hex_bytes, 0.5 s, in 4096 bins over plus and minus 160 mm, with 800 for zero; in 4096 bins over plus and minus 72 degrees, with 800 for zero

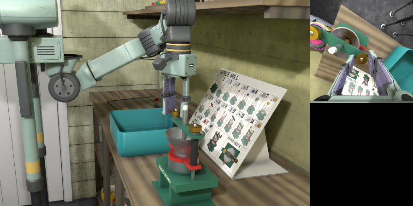R 61 226 804, 0 100 0, -72 0 69, 37. Base. Camera 448, 0 25 97, 100 -1 0

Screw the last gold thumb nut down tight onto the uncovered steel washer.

8008008008017FF4FDDA0800800800
